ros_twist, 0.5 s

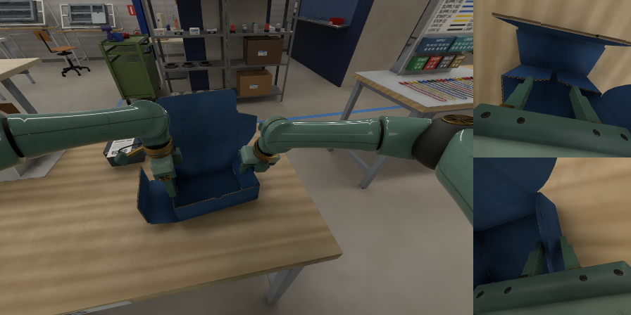R 569 -126 908, 35 27 -90, 13 -96 -24, 29. L 529 109 935, -3 0 -100, 99 10 -3, 65. Base. Head -11 42. Camera 160 -15 1347, 73 -13 -67, -18 -98 0

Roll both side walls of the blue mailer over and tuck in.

right_twist: {linear: {x: 0.002, y: -0.011, z: -0.024}, angular: {x: -0.43, y: -0.06, z: -0.01}}
right_gripper: {position: 0.016}
left_twist: {linear: {x: 0.000, y: 0.000, z: 0.000}, angular: {x: 0.00, y: 0.00, z: 0.00}}
left_gripper: {position: 0.066}
cmd_vel: {linear: {x: 0.000, y: 0.000}, angular: {z: 0.000}}
head: {pan: 0.00, tilt: 0.00}
